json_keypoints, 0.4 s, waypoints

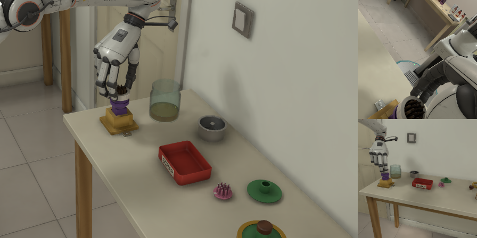R 657 20 929, 0 0 -100, -94 -34 0, 56, tips 21 27 177, 34 104 178, 9 104 178, -14 57 93, -30 56 84. Camera -93 -1206 1751, 53 66 -54, 81 -58 9
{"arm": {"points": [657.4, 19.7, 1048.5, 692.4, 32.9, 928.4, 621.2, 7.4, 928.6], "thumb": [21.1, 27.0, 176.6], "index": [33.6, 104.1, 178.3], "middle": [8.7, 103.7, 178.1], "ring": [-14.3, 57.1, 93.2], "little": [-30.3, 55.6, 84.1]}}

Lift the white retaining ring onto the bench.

{"arm": {"points": [656.8, 19.3, 1048.3, 674.0, 42.9, 928.2, 638.3, -3.8, 928.3], "thumb": [22.1, 42.9, 174.5], "index": [32.7, 96.5, 177.1], "middle": [8.7, 95.5, 175.8], "ring": [-14.3, 57.5, 86.0], "little": [-29.3, 56.9, 77.3]}}
